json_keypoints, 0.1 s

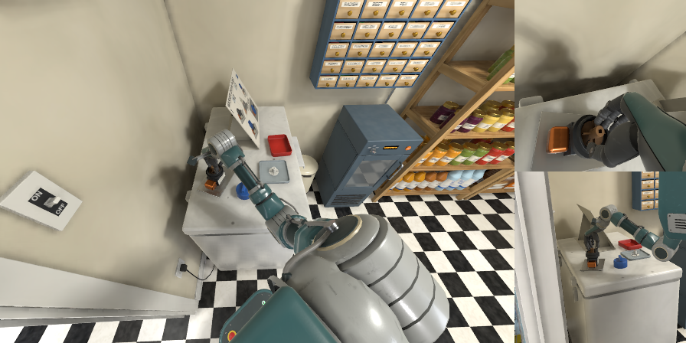R 602 -219 98, 0 0 -100, 100 -1 0, 30, tips 16 24 125, 21 69 126, 4 70 125, -13 70 122, -28 72 109. Base. Head -40 50. Camera 112 -53 652, 49 -41 -77, -64 -77 0
{"arm": {"points": [602.1, -218.5, 217.7, 576.6, -218.7, 97.8, 627.0, -219.2, 97.7], "thumb": [15.5, 23.9, 124.9], "index": [21.0, 69.0, 125.7], "middle": [4.0, 69.5, 125.3], "ring": [-12.6, 70.0, 121.5], "little": [-27.7, 71.9, 109.1]}, "base": [0.0, 0.0, 0.000], "head": [-0.698, 0.877]}

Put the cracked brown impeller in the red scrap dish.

{"arm": {"points": [601.9, -218.5, 217.9, 582.5, -218.8, 97.9, 621.0, -219.2, 97.9], "thumb": [14.6, 30.8, 124.9], "index": [21.0, 62.8, 125.7], "middle": [4.0, 64.4, 125.3], "ring": [-12.6, 64.8, 121.6], "little": [-27.7, 66.7, 109.1]}, "base": [0.0, 0.1, 0.000]}
